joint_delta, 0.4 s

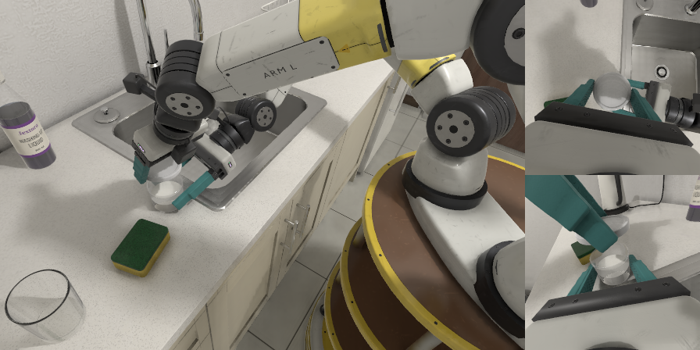R joints -114 -57 -126 119 124 20 -21, 691 -199 185, 79 50 -34, 53 -85 -1, 69. L joints -35 42 -12 81 21 38 137, 695 -197 267, 28 -38 -88, -80 -59 0, 78. Camera 618 282 717, -18 -67 -72, -98 20 6

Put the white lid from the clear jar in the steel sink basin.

R500499501498499498502540 L500498499499499503501490
